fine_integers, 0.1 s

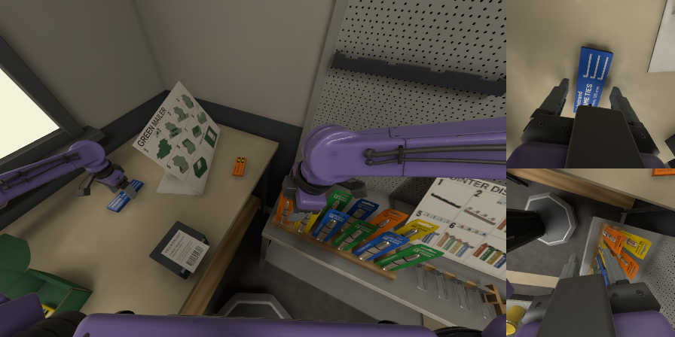R 347 -90 1023, 9 10 -99, 100 0 9, 47. L 498 517 828, 0 0 -100, -30 -96 0, 79. Base. Head 2 50. Camera 128 3 1425, 65 2 -76, 3 -100 0
34725,-8952,102324,-22069,-22078,-2126,4704,49750,51680,82782,-31038,4684,71,7892,0,0,0,295,8681

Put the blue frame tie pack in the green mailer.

34701,-8969,102327,-22067,-22078,-2128,4704,49665,51686,81510,-31030,4680,-5,7892,6,-1,1,292,8670
